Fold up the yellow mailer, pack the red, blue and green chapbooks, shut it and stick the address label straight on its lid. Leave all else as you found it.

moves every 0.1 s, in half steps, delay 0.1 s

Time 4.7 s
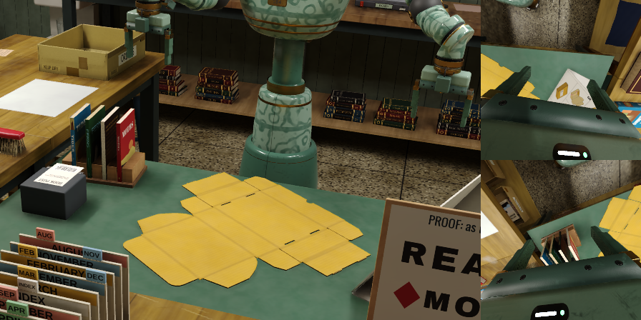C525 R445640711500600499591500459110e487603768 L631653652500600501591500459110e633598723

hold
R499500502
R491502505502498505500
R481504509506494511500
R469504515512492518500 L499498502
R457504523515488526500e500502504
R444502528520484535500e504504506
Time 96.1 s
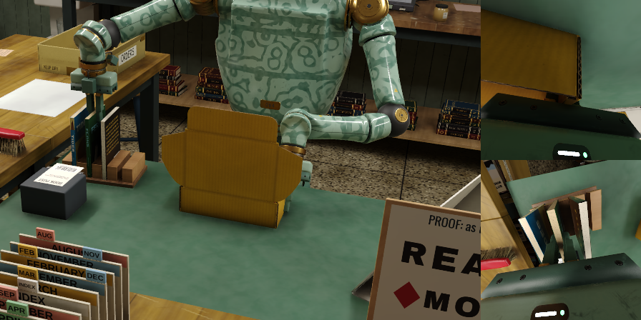C525 R414672678501600500598499480010e408633749 L538711632487587452597500474009e612665685

R511440564
R514452587e477436582
R518468599
R533476599
R549478587e501342577
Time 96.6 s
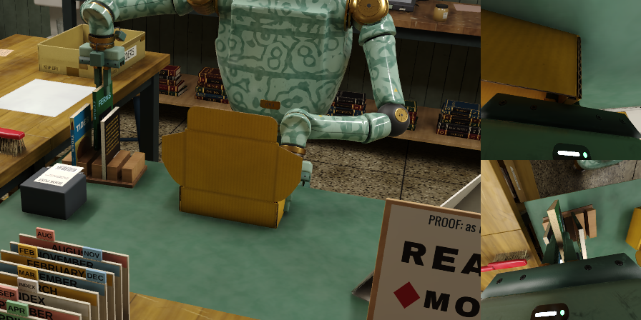C525 R417660696500600499598500479010e402617766 L538711632487587452597500474009e612665685

R572476555501500498500e506396537
R585474524501502494500e499494502
R585476496499502487500e493586471
R573478473497504481500e496622448
R554484445495504481500e504614421
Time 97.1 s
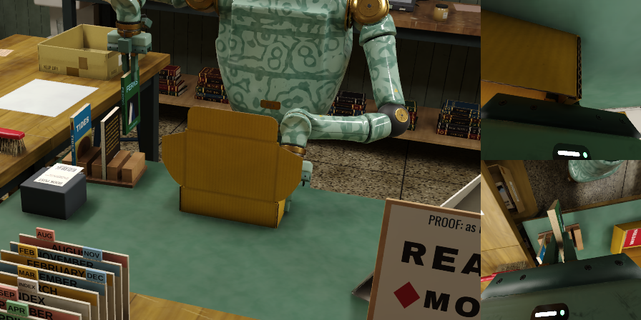C525 R435653707504600499597496478010e402604773 L538711632487587452597500474009e612665685

R536492422495502481500
R519494406496502483500
R506496402496502485500
R499498402493502486500e527544418
R499500402493502486500
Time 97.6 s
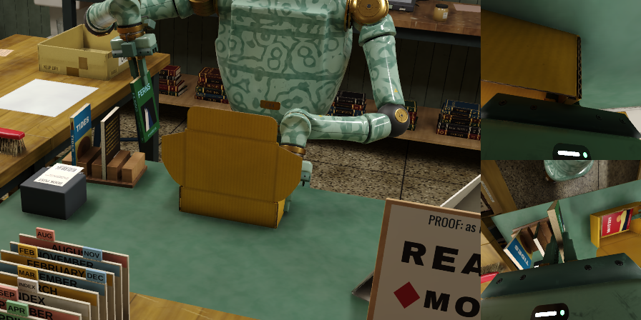C525 R443651684521598495595478476010e406627746 L538711632487587452597500474009e612665685

R501502402496502485500
R505504404494502484500
R518506414493502482500e542534433
R534508427493502477500
R550516450492502474500
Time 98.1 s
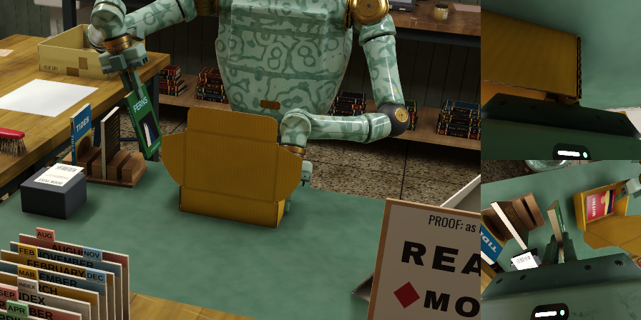C525 R445652661534594491591465476010e414633729 L538711632487587452597500474009e612665685

R562522468490502472500
R570526480490502472500e544560493
R573528484492500473500e550560496
R580528481494500480500e552552490
R588528479497500486500e556544483
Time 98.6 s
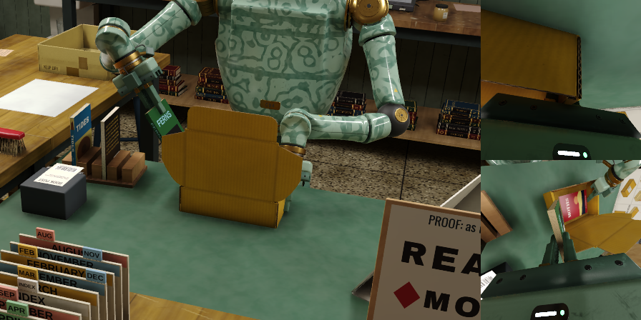C525 R461657651556582485579442479010e426646724 L538711632487587452597500474009e612665685

R595526478499500493500e558538477
R595528476498500495500e563534475
R595532476e567532477
R593538477e570530480
R588540479e568528484
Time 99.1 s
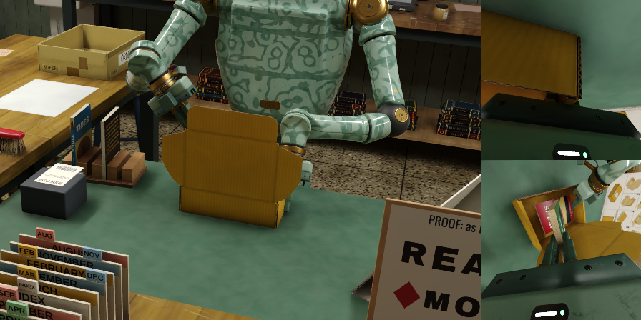C525 R486666645562577484574436480010e442656718 L538711632487587452597500474009e612665685

R579542480e564524489
R562538483e553518493
R545532487
R533530490
R527526492
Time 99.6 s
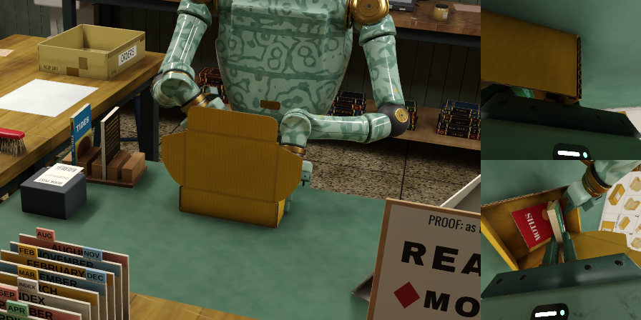C525 R505676639562577484574436480010e458662714 L538711632487587452597500474009e612665685

R515514496
hold
hold
R502498501500500500510
R507492499500500500525
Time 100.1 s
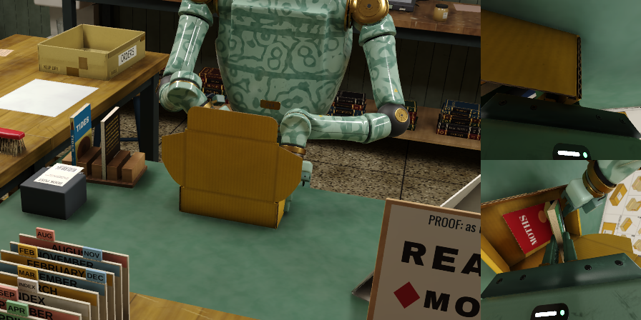C525 R509680638562576483574436480010e461663714 L538711632487587452597500474009e612665685

R514486497
R519484497499500502527
R514488497
R507496499502500501525
R492522503502500505500
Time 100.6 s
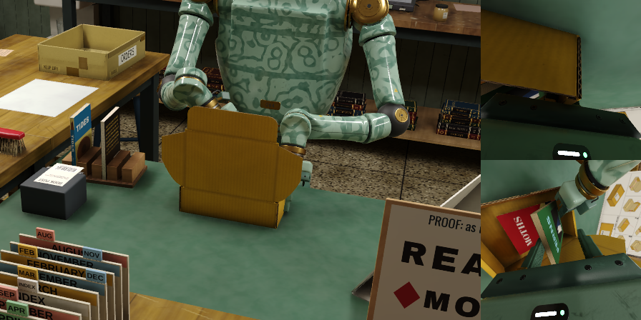C525 R512677637562577483574436480063e462662712 L538711632487587452597500474009e612665685

R480546506503500512505
R474562508505500519500e503510512
R474568508507500525500
R482566507507500529500
R484560506507500534500
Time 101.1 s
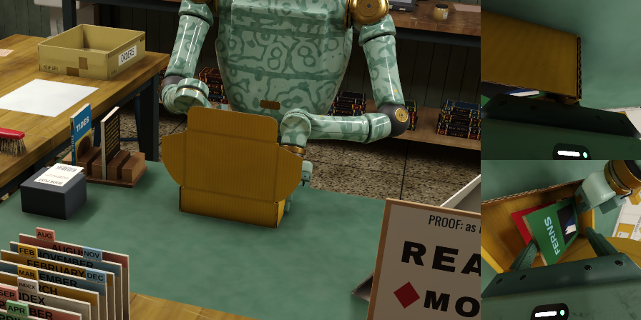C525 R507689638551585487582447478093e463663714 L538711632487587452597500474009e612665685

R489556504509500534500
R490552502511500535510
R491540505509500534500
R489518504507500534495
R489468506507500525500
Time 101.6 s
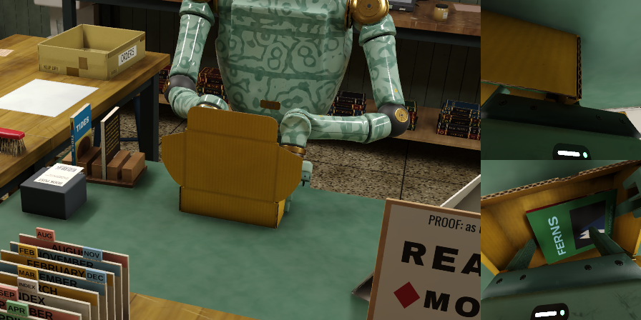C525 R504704639522597494594477475103e467661710 L538711632487587452597500474009e612665685

R486420507504500515489
R474400510501500512500
R458402512502500510486e447462477
R436418516503500508500e405442478
R414432521503500508487e381426487
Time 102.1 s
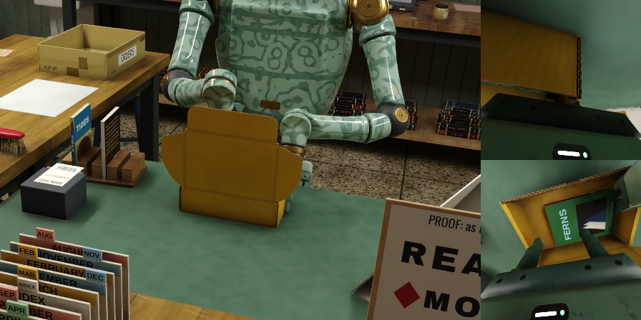C525 R498686641506600497596493474073e463655704 L538711632487587452597500474009e612665685

R404442526504500506500e379424502
R402450529505500504489
R402456534
R403456538502500501491e412450542
R411458553502498501500
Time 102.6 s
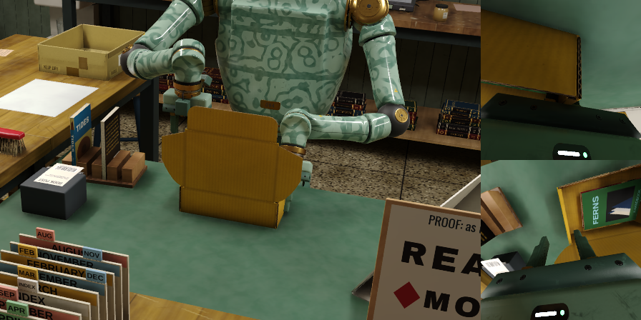C525 R474672648500600499597500474049e435638706 L538711632487587452597500474009e612665685

R421462570503494499494
R431466583503492499500
R436470588501492498497
R432474586501492498500e441478590
R424480580502492501500e451482592
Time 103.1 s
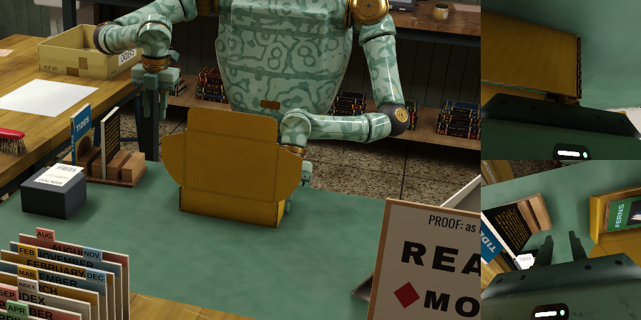C525 R453663666500600499598500479031e415628725 L538711632487587452597500474009e612665685

R411486564e461482590
R400490548e468478582
R394494537e477480573
R393494530e484484561
R395494520
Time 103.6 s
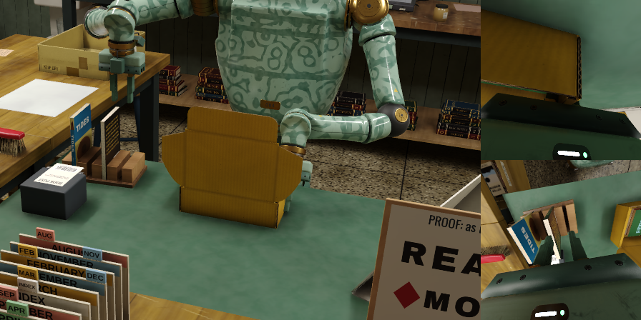C525 R429660681500600500598500482031e405624747 L538711632487587452597500474009e612665685

R399496511
R420498504
R443500501
R471500501
hold
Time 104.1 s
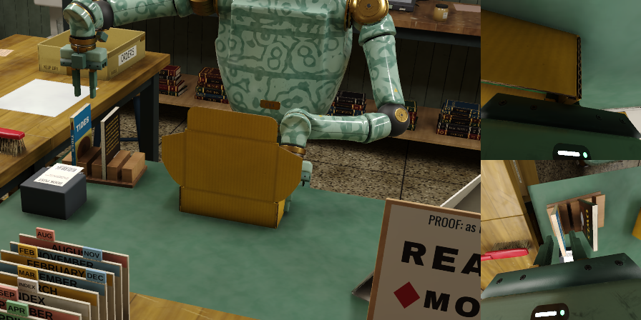C525 R405659684500600500598500482031e403621754 L538711632487587452597500474009e612665685

R500498500500500500500
hold
hold
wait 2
R502498501
R503498499
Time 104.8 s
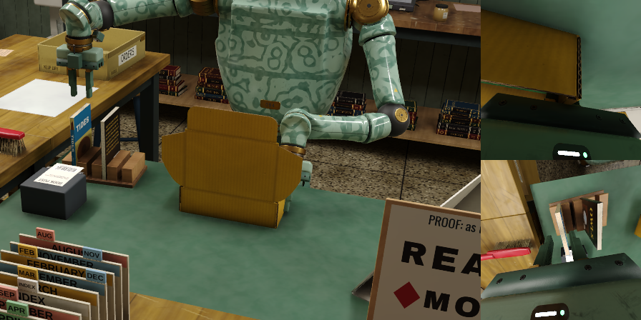C525 R404659684500600500598500482031e403621754 L538711632487587452597500474009e612665685

hold
R502500501
hold
hold
R499510487
R497526472500502500500
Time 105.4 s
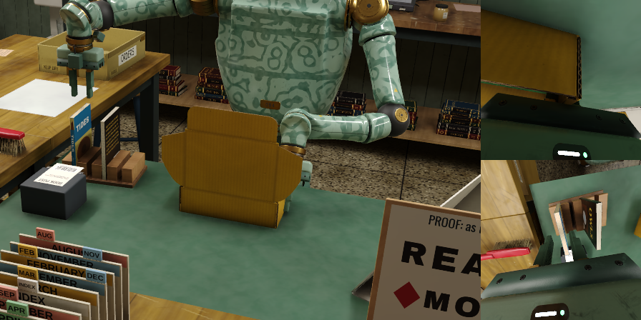C525 R404659683500600500598500482031e403621754 L538711632487587452597500474009e612665685

R497544472
R498552484e515540487
R500550496
R500542500499502502500
R500524500
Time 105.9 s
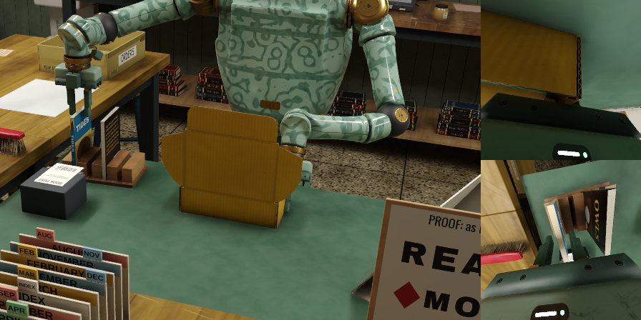C525 R404672678500600500598500481031e407630750 L538711632487587452597500474009e612665685

hold
hold
R501498503500500500469
hold
R500498500
